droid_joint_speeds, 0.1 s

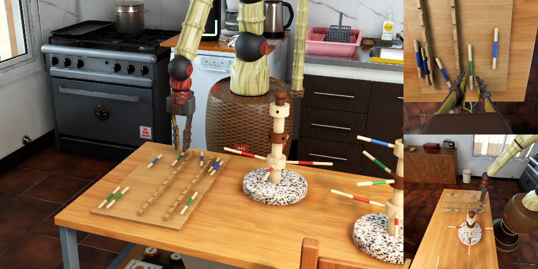R joints 23 4 43 102 0 30 -18, 456 -176 58, 0 0 -100, -10 -100 0, 20. Torso joints 177. Base. Camera 2093 287 795, -90 -21 -38, -23 97 0

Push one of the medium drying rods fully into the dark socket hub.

[0.01, 0.04, 0.02, -0.02, 0.00, -0.04, -0.01, 0.85, 0.000, 0.000, 0.000, 0.00]
